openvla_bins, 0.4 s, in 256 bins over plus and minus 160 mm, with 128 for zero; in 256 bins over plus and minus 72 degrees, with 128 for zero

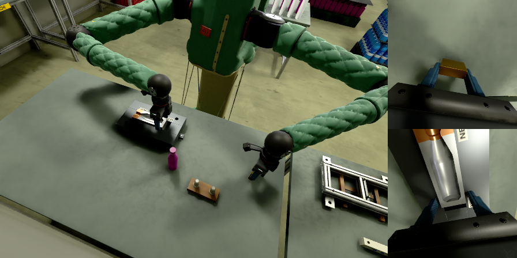R -146 -34 893, -9 61 79, 34 -73 60, 71. L 257 175 807, -9 60 79, 58 -61 54, 54. Base. Camera 763, 9 -61 -79

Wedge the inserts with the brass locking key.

108 84 115 128 128 128 164 110 84 91 128 126 124 101 128 128 128
